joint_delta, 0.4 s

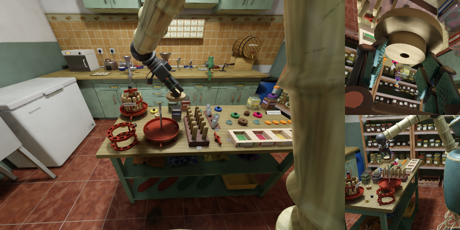R joints 161 -8 20 96 -38 -80 121, 698 -122 280, 4 -65 -76, 100 6 1, 56. Torso joints 400. Base. Head -9 33. Camera 138 -14 489, 83 -13 -54, -16 -99 0

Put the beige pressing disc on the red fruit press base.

R488509605470493415570488 B500500500
